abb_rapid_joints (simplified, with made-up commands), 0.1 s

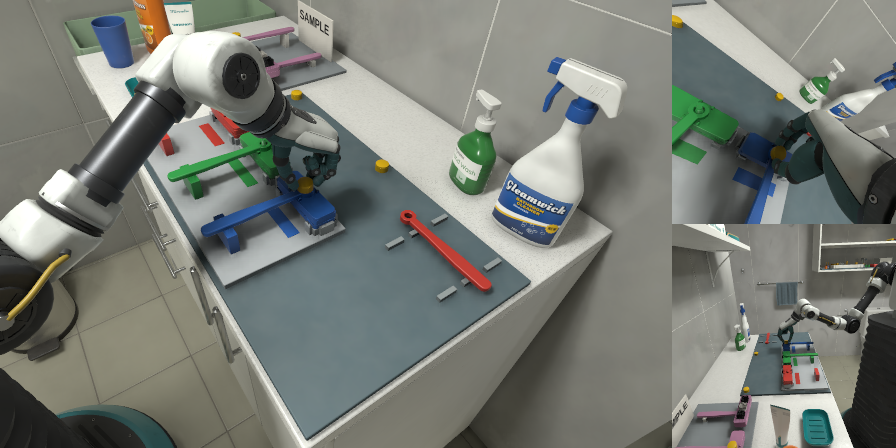R joints 28 3 90 -10 -83 21, 571 -292 86, 0 1 -100, 92 -39 0, 20, tips 15 29 124, 24 63 126, 6 65 125, -10 40 66, -21 39 59. Torso joints 449. Base. Camera 190 -593 485, 59 37 -71, 57 -82 4
MoveAbsJ [28.3,3.5,89.5,-10.2,-83.3,20.7], v10, fine, tool0;
g_MoveTo 19.7;
Set_thumb [15.0,29.1,124.3];
Set_index [23.8,63.1,125.7];
Set_middle [6.3,64.5,125.4];
Set_ring [-10.0,40.2,66.2];
Set_little [-21.1,39.3,59.5];
Set_torso [449.2];
Set_base [0.0,0.0,0.0];

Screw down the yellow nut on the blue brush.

MoveAbsJ [28.2,3.5,89.3,-10.2,-83.0,20.8], v20, fine, tool0;
g_MoveTo 2.0;
Set_thumb [16.5,46.9,118.8];
Set_index [22.7,53.5,122.6];
Set_middle [6.3,56.3,122.4];
Set_ring [-10.0,40.2,63.2];
Set_little [-21.1,39.3,56.5];
Set_base [0.0,-0.1,0.0];
